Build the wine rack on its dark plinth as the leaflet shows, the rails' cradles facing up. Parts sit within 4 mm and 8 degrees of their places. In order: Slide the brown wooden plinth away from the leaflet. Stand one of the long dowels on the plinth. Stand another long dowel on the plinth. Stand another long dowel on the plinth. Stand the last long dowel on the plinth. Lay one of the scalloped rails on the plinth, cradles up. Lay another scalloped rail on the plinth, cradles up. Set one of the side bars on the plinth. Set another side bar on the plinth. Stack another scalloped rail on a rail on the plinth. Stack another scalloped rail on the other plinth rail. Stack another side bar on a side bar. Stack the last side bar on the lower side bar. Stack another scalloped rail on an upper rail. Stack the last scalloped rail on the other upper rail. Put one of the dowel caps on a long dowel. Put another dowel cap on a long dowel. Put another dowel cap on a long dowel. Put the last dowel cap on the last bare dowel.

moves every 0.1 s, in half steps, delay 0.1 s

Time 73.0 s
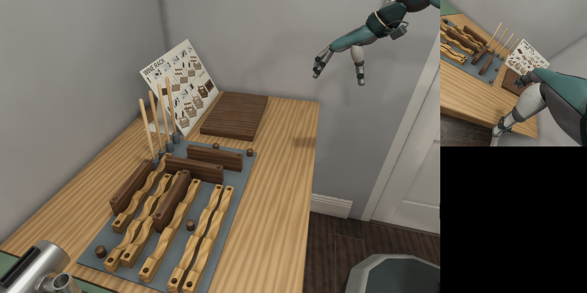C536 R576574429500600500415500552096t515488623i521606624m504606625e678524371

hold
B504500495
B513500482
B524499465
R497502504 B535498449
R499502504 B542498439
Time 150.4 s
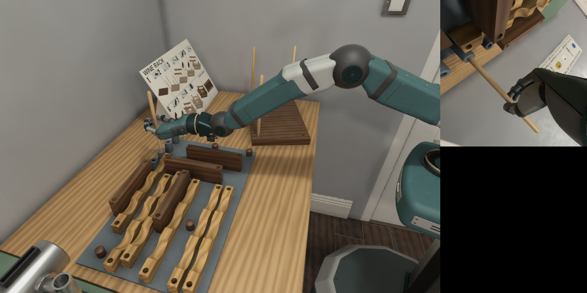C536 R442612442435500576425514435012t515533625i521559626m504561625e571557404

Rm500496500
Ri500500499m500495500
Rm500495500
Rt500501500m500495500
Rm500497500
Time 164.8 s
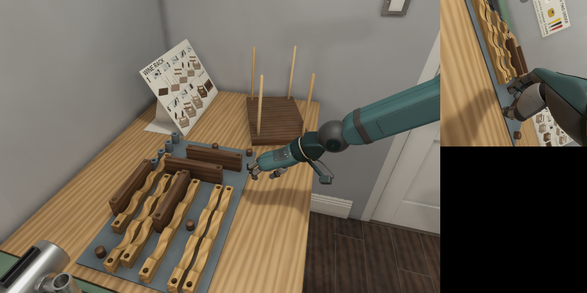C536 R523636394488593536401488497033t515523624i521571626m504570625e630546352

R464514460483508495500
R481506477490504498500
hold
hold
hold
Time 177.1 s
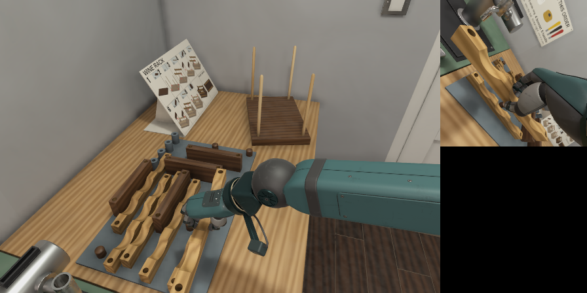C536 R486617341496596528403490521019t515536624i521569625m505570625e593552281

R472424429500488500500
R473424427500490500500
R473426427498490500500
R473424427500488500500
R474424429500488498500
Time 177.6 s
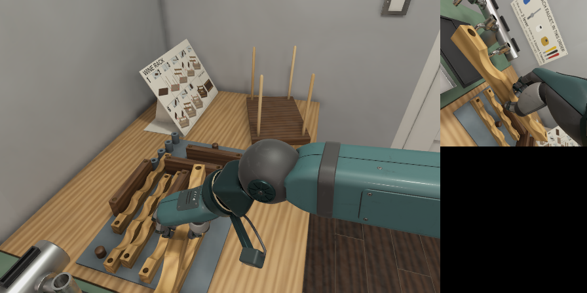C536 R479597322494596527401490511019t515536624i521569625m505570625e593547273

R474424429500488498500
R474430431500490500500
R478440442500492500500
R483454455500494500500
R492478474
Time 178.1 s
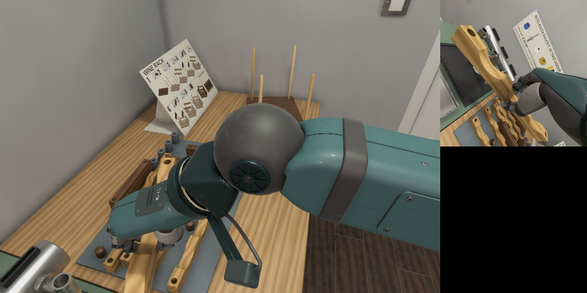C536 R472578304492596527400491500019t515536624i521569625m505570625e587552267

R497494491
R502496498500500500500
hold
hold
B503500500
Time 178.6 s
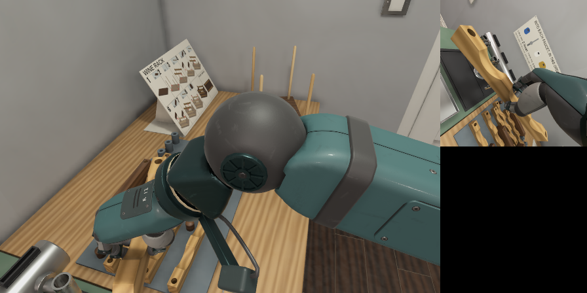C536 R471575301491596526400491499019t515536624i521569625m505570625e585556267

B508500501
B513500501
B519500501
R500498500 B524500501
B530500502
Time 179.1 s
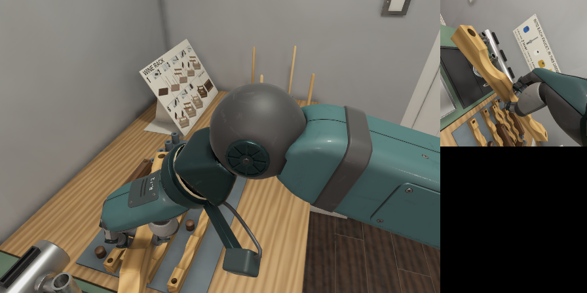C536 R472575306491596527400491499019t515536624i521569625m505570625e586556272

B535500502
B540500502
B544500503
B548500503
B553500503
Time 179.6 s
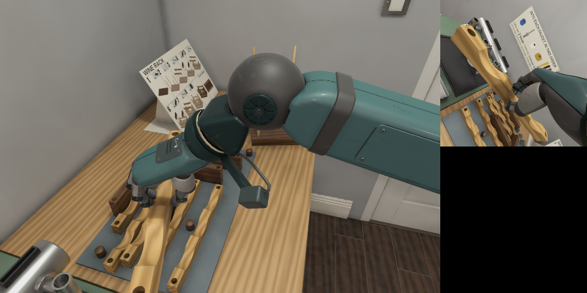C536 R476575324491596526400491498019t515536624i521569625m505570625e590557291

B557500503
B560500504
B563500504
B566500504
B569500504
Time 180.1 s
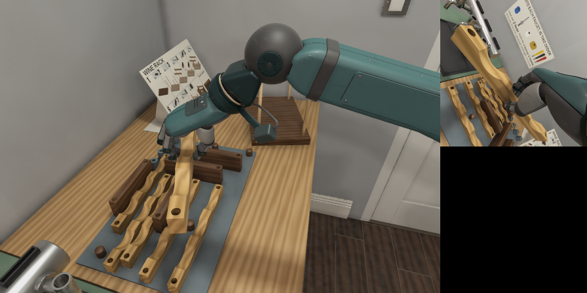C536 R483575355491596526400491497019t515536624i521569625m505570625e598557327

B570500504
B572501504
B573501504
B574500503
B574500502
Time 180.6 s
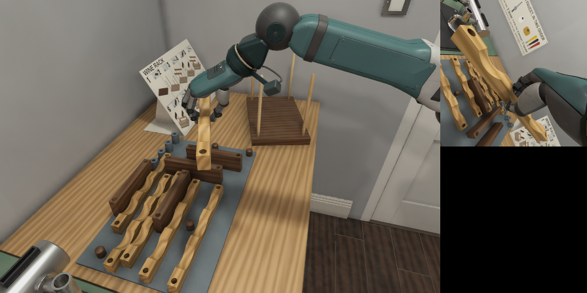C536 R490575386490596526401491495019t515536624i521569625m505570625e604557357

B574500504
B574501505
B573501505
B572500503
B570500502
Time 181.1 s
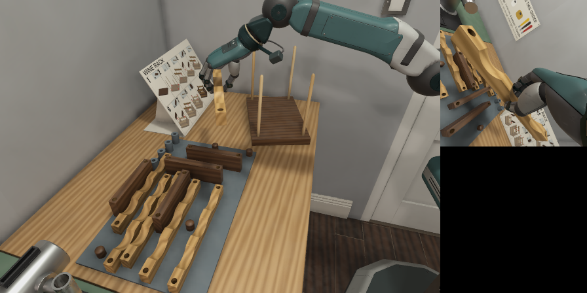C536 R497575423490596526401491493019t515536624i521569625m505570625e612557395

B567500503
B565500504
B562500504
B558500504
B555500503
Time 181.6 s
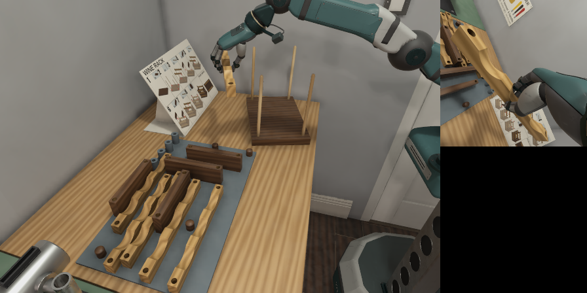C536 R503575457490596526401491492019t515536624i521569625m505570625e618557430

B551500503
B547500503
B542500502
B538500502
B533500502
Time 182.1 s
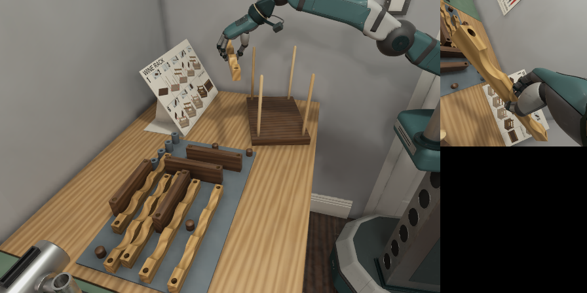C536 R507575482489596526401491491019t515536624i521569625m505570625e622557456

B528500502
B522500501
B516500501
B511500500
B506500500
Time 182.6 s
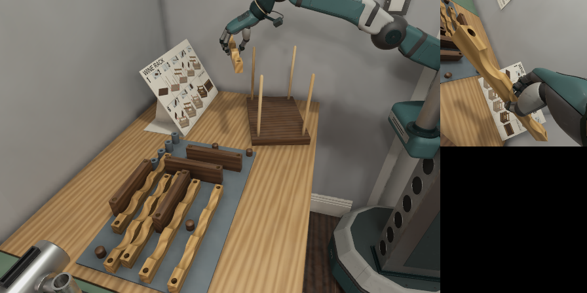C536 R509575495489596526401491491019t515536624i521569625m505570625e625557471

Rt502518493i499486496
hold
hold
hold
R517498509500502500500
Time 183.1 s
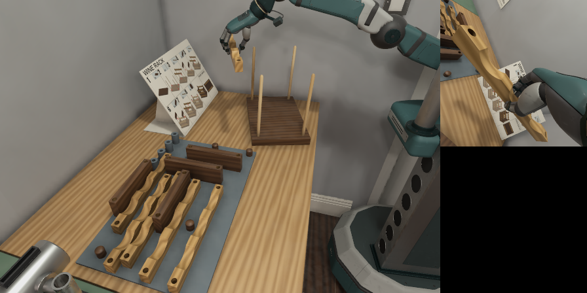C536 R509575496489596526401491491019t515536624i521569625m505570625e625557471

R534500513
R548496517500504502500
R563500526500506502500
R578504534500508500500
R580500532500508500500
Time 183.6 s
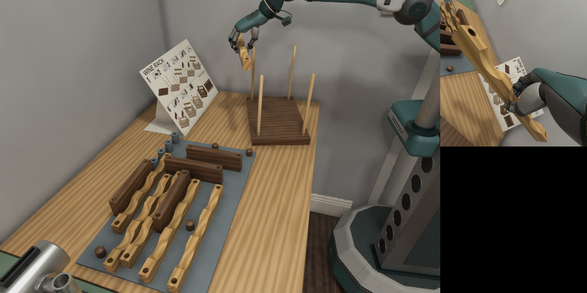C536 R518576500489596526401491494019t515536624i521569625m505570625e638537470

R561500523500506500500
R532502515
hold
R504500503
hold
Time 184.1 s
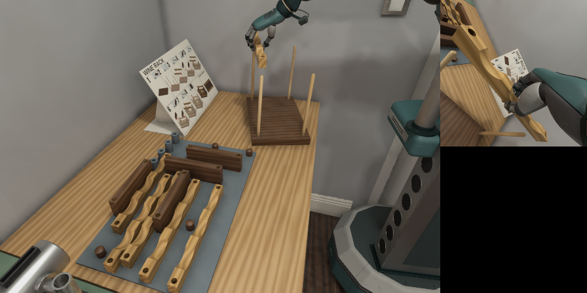C536 R532576506490596527400490499019t515536624i521569625m505570625e650526470

R502500500
R500510500
R500520500500500500500
R500526500
R500524500
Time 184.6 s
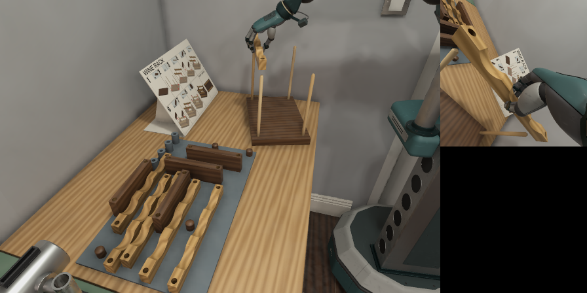C536 R532579506491596527400491499019t515536624i521569625m505570625e650527470

R502516498
hold
hold
hold
R500504500
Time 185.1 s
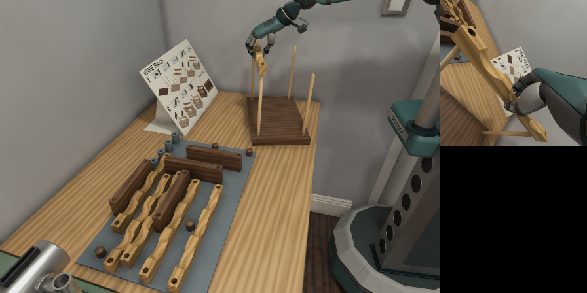C536 R532582506490596527400490499019t515536624i521569625m505570625e650527470

R500512500
R500516500
R500514500
R500508500
hold
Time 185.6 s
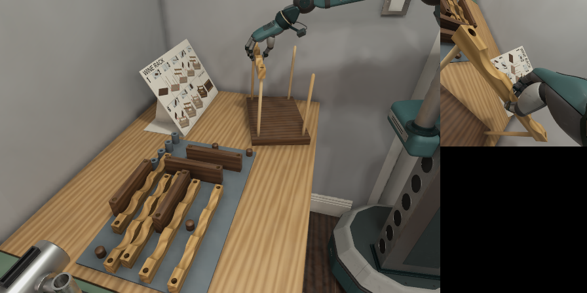C536 R532586506491596527400491499019t515536624i521569625m505570625e650527470

hold
hold
R502514500
R502532498
R502540498
R502542498
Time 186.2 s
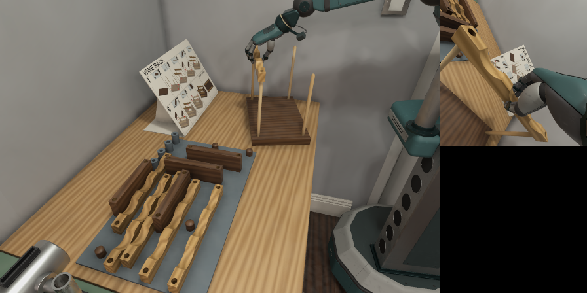C536 R532591506491596527400491499019t515536624i521569625m505570625e649528470

R502550500t501517493
R500560500
R500570500
R500574498
R500574500
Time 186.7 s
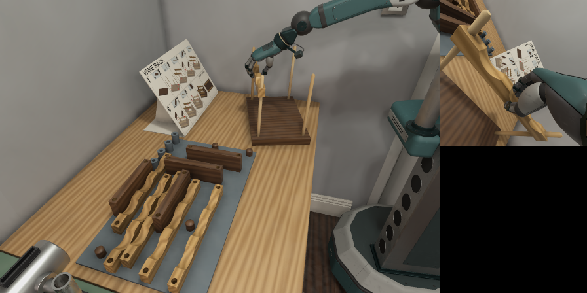C536 R532605506491596527400491499019t515535623i521568625m505569625e646530471

R502574500
R502574500
R500574498
R500576498
R500574500
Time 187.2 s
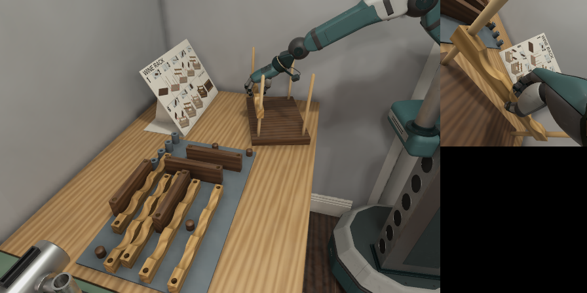C536 R532626506491596527400491499019t515535623i521568625m505569625e640536473

R500566500
R502558500
R502544498
R502530498
R500514498
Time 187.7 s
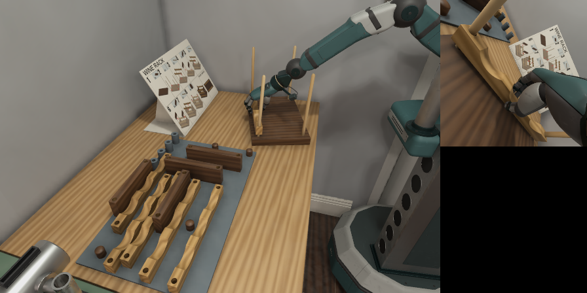C536 R532643506491596527400491499019t515535623i521568625m505569625e635543475

hold
hold
hold
Rt501516495i500489497m500495499
Rt501507498i500495499m500498499
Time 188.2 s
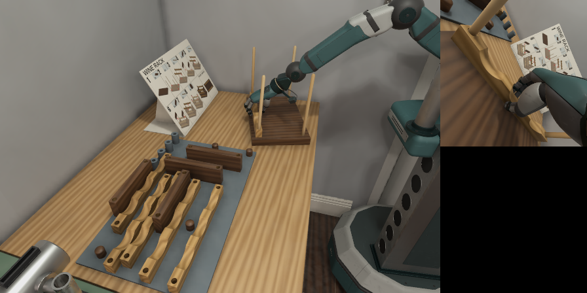C536 R532645506490596527400490499019t515535624i521569625m504569625e634544475

Rt500499500i500501500m500501500
Rt500497500i500503500m500503500
Rt500496500i500504500m500505500
Rt500489500i500505500m500505500
Ri500503500m500501500
Ri500499500m500498500
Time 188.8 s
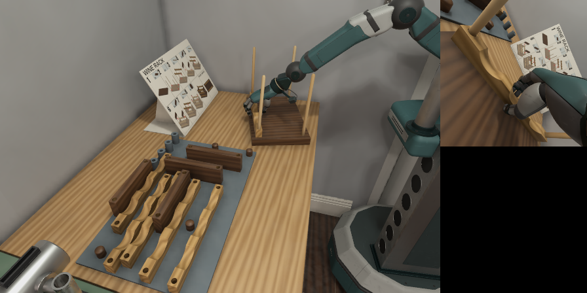C536 R532645506490596527400490499035t515525624i521575625m504575625e634544475

hold
R500482500
R500460500
R502434500
R502414500
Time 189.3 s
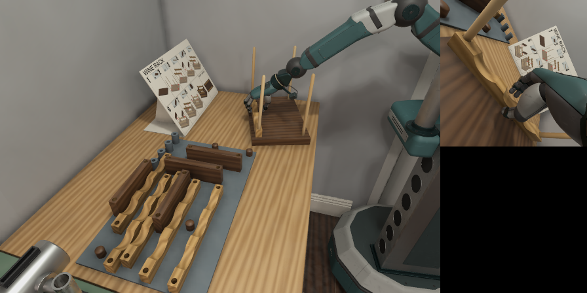C536 R532637506490596527400490499035t515522624i521572625m504572625e637540474

R500400500
R500394500
R500392500
R500392500
R500390502
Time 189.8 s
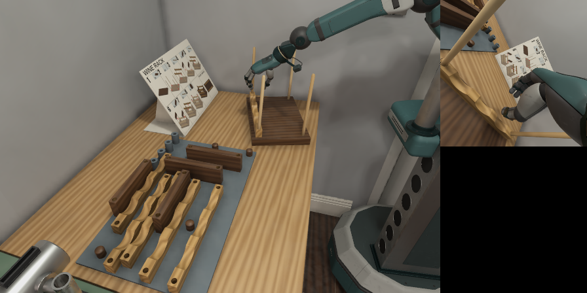C536 R532611506490596527400490499035t515522624i521572625m504572625e644532472

R500390500
R500392500
R500394500
R500408502
R500428502
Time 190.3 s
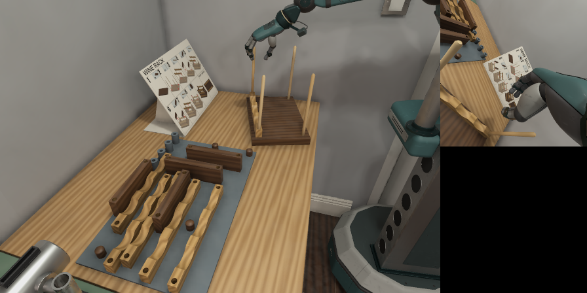C536 R532582506490596527400490499035t515522624i521572625m504572625e650527470

R500458500
R500484500
hold
hold
hold
hold
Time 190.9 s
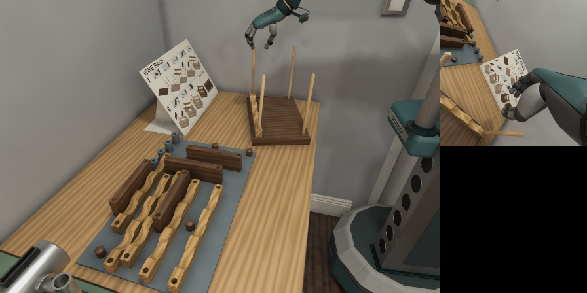C536 R532575506490596527400490499035t515522624i521572625m504572625e650526470

R502500498t500501500
R505500497502498500500t501507500i500496500m500498500
Rt500502500i500499500m500499500
Rt501509498i500495499m500497499
Rt500497500i500501500m500500501
Rm500500501
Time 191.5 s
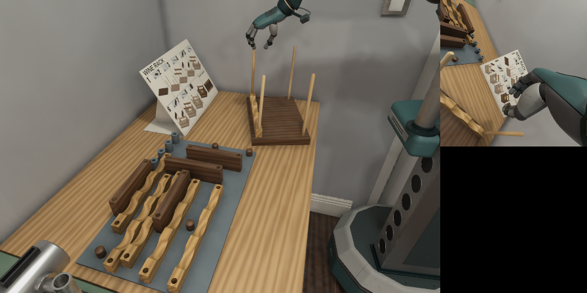C536 R532575505490596528400490498026t516529623i521569624m504570625e651526470

Ri500502501
B497500500
Rt500499501 B493500499
B487500498
B481500496
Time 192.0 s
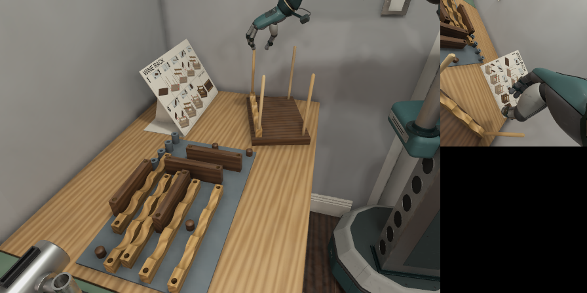C536 R532575503490596528400490498033t515523624i521571625m504571626e651526467

B476500495
B471500494
B466500493
B461500492
B457500492
